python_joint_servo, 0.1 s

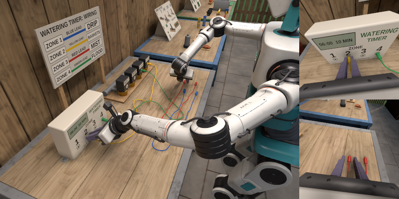R joints 91 8 -120 79 -100 101 157, 491 -208 24, 5 -68 -73, -100 -8 0, 35. L joints 80 61 -102 80 -138 26 59, 683 446 53, 78 6 -62, 8 -100 0, 13. Torso joints 354. Base. Camera 187 876 691, 36 -72 -59, -89 -45 -1
right.servo_j([1.596, 0.143, -2.100, 1.371, -1.745, 1.755, 2.732])
right.gripper.move(0.035)
left.servo_j([1.393, 1.073, -1.789, 1.403, -2.410, 0.462, 1.033])
left.gripper.move(0.013)
torso.move(0.354)
base.move(0.000, 0.000, 0.000)

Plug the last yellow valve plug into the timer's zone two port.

right.servo_j([1.585, 0.150, -2.107, 1.374, -1.757, 1.744, 2.736])
left.servo_j([1.392, 1.076, -1.786, 1.407, -2.417, 0.463, 1.038])
left.gripper.move(0.000)
